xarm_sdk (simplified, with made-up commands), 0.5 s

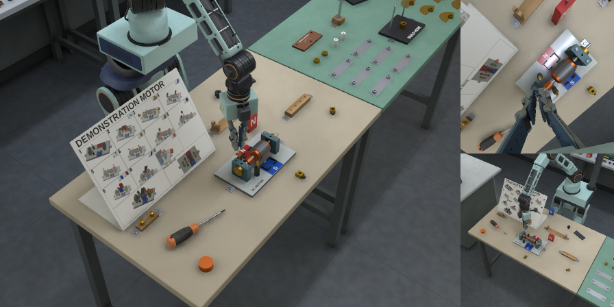R 515 -144 134, 0 1 -100, 52 86 0, 8. Base. Camera 1245 -1118 1301, -44 56 -71, 79 62 0
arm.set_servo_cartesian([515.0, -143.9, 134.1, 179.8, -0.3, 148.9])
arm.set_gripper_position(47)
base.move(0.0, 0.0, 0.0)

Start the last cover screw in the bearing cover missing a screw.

arm.set_servo_cartesian([516.2, -156.1, 118.1, 180.0, 0.1, 151.9])
arm.set_gripper_position(0)
base.move(0.0, -0.1, 0.0)
